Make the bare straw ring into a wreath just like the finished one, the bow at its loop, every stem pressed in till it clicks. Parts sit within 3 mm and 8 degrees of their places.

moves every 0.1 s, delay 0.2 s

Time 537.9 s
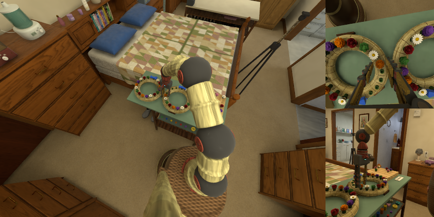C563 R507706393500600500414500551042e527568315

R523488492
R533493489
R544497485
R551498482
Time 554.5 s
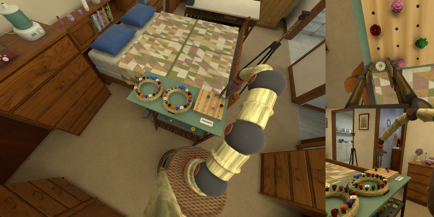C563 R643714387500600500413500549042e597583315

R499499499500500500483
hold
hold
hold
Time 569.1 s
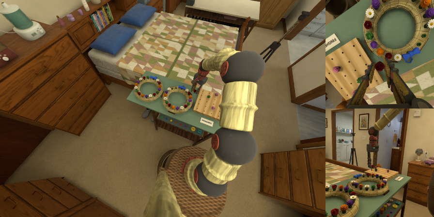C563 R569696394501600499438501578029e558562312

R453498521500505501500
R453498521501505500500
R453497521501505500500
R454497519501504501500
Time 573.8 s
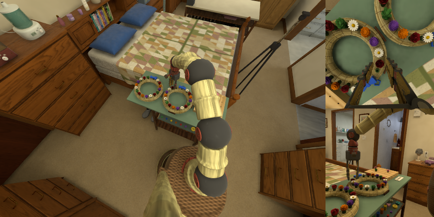C563 R524706415500600500450500587042e536579326

R533493490
R544497486
R550498484
R552499483
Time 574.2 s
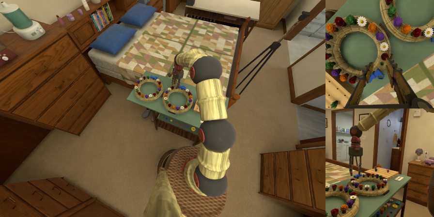C563 R535701411500600500450500587042e543573322

R552499483
R552499484500499500500
R553499484
R553499484
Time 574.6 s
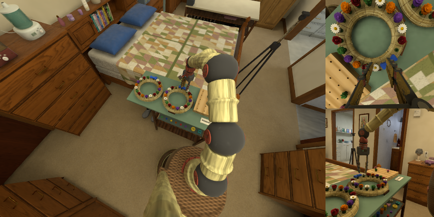C563 R556702405500600500450500587042e554569319

R553500483
R552499483
R552499483
R552499484
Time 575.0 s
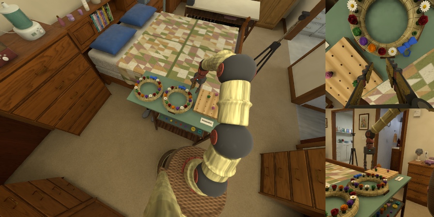C563 R578702398499600500450499586042e565568315

R551499484
R544499486
R535499489500499499500
R523501492
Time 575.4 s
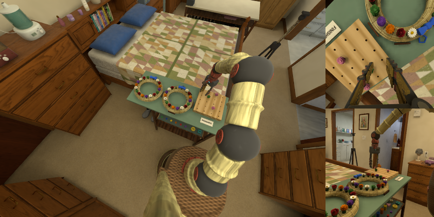C563 R600702392499600500450499586042e575567312

R514504495
R506507497
R501507499
hold
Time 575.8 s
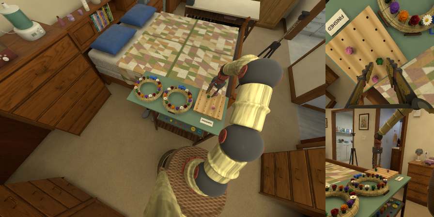C563 R609704389500600500449500586042e578569312

R499499499
hold
hold
hold
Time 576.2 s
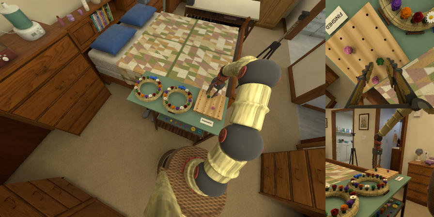C563 R609706389500600500449500586042e578569313

hold
R500499499
R499499500
hold
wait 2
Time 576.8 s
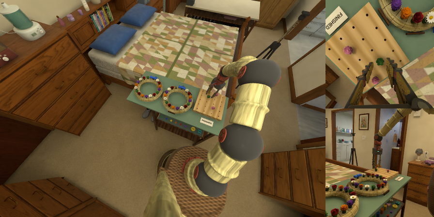C563 R608706389500600500449500586042e578570313

R500507498
R500516498
R500520498
R500516500
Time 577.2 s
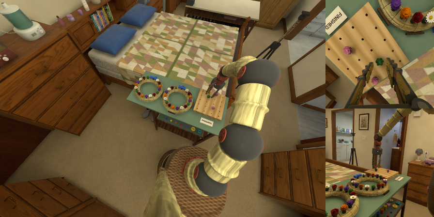C563 R608708389500600500449500586042e579572314

R500508499
hold
hold
R500498499500500500483
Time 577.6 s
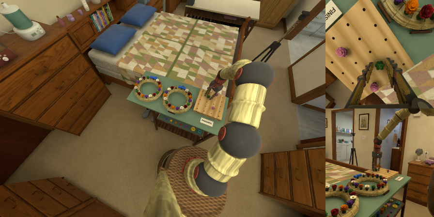C563 R608714389500600500449500586042e579574315

hold
hold
hold
hold
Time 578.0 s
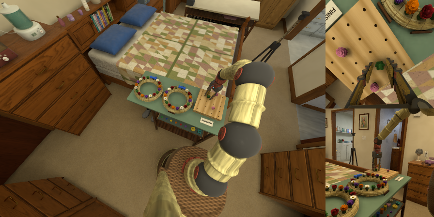C563 R608714389500600500449500586042e579575316

hold
R500498499
hold
R500497499500500500494
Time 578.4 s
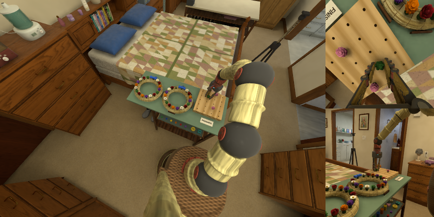C563 R608714389500600500449500586029e579574316

R500493499
R500488499
R500480499
R499474499
R495470501500501500500
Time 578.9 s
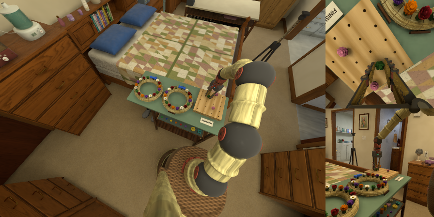C563 R608712389500600500449500586029e579573315

R489473503500502500500
R478477507500503500500
R468483510500504501500
R457489514500506500500
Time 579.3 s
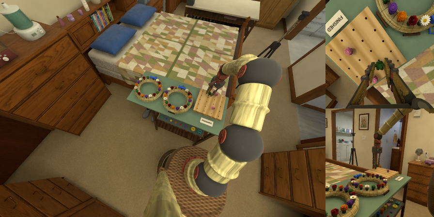C563 R605700391501600500451500587029e574566312

R450495517500507500500
R447497518500507500500
R447497518500507501500
R448497518500508501500
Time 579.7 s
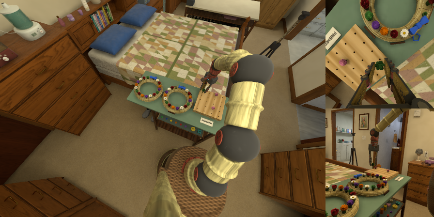C563 R586697397501600500458500591029e565566314

R448497517500508501500
R448497518501507501500
R447496518501507501500
R447497518500507500500
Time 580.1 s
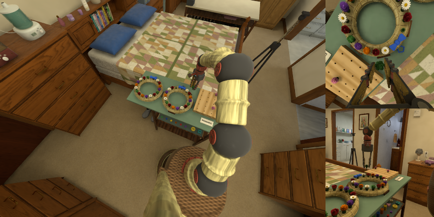C563 R564696405501600499469501595029e554568318

R449497517500507500500
R457498515501506501500
R466498511501505501500
R478499507501504501500
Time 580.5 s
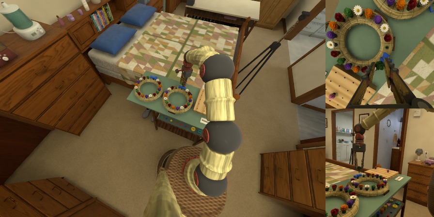C563 R542696414501600499479501598029e544573323

R487502503
R495505501
R499506499
R501504499
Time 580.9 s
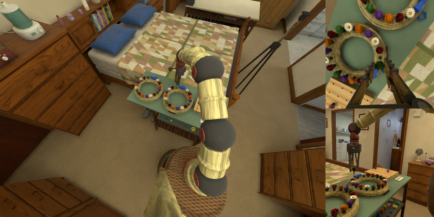C563 R533697417500600500483500599029e541576324

hold
hold
R501498498
hold
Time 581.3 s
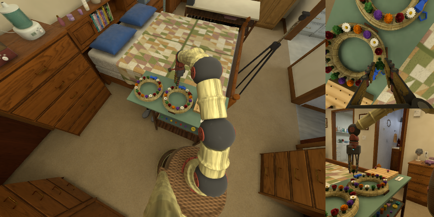C563 R533699417500600500483500599029e541577325

hold
R501498498
hold
R502498498
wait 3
R500507498
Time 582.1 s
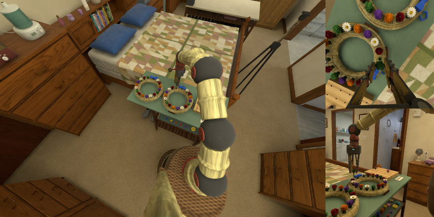C563 R534699417500600500483500599029e541576325

R500516498
R500520498
R500517499
R501516499
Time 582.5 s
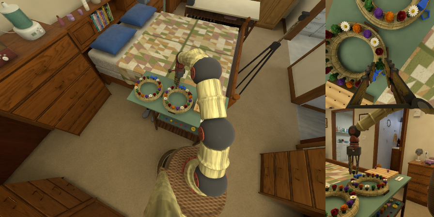C563 R534704417500600500483500599029e541580327

R501516498
R501513498
R501511499
R501506499
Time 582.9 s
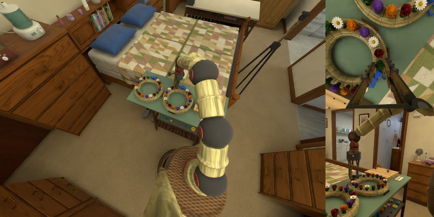C563 R534711417500600500483500599029e540584328

hold
hold
R500500498
R500499498500500500513
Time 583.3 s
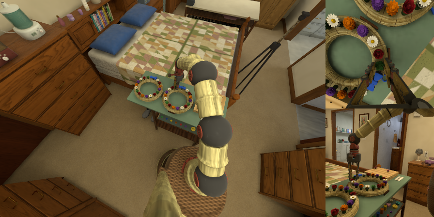C563 R534713417500600500483500599029e540585330

hold
hold
hold
hold
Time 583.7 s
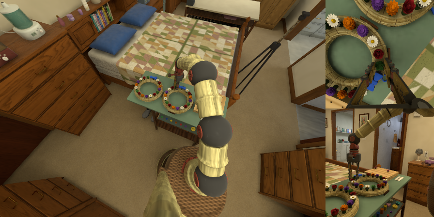C563 R534713417500600500483500599029e540585329

hold
R501496499
hold
hold
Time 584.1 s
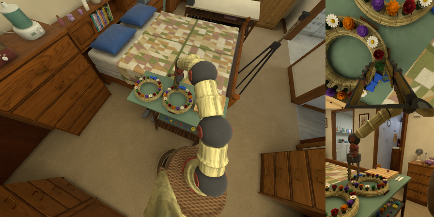C563 R534713416500600500483500599042e540584329

R501495499
R501492499
R501485499
R500478497500500500540
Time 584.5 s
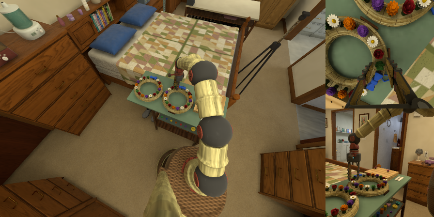C563 R534712417500600500483500599042e540584329

R501471491500500500540
R502467482500500500540
R503466473500500500540
R503465467500500500540
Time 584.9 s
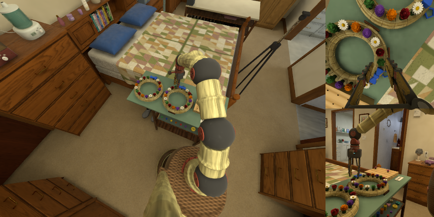C563 R534702413500600500483500599044e541575323

R503467464499500500540
R503467464499500500540
R503467464499500500540
R503466464499500500540
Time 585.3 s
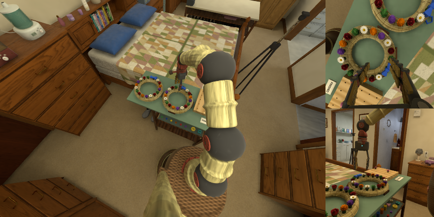C563 R535688400500600501483499599075e542560311

R503466464499500500540
R503467465499500500539
R502472470
R502477476
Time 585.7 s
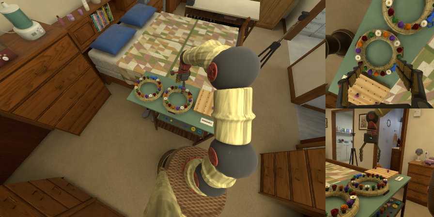C563 R536674385500600501483499599111e543548296

R502485484
R502490490
R501495495
hold
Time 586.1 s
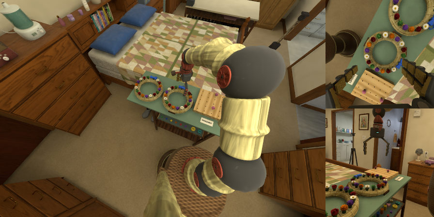C563 R536668379500600501483499599132e543543289

hold
hold
hold
hold
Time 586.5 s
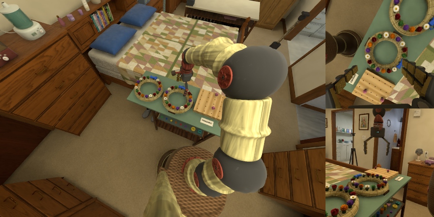C563 R536667378500600500483500599132e543543288

hold
hold
hold
hold
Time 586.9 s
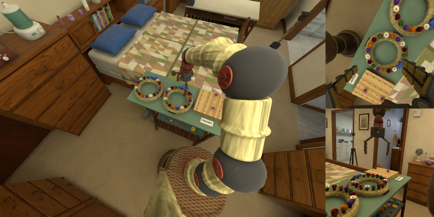C563 R536667378500600500483500599132e543543289

done
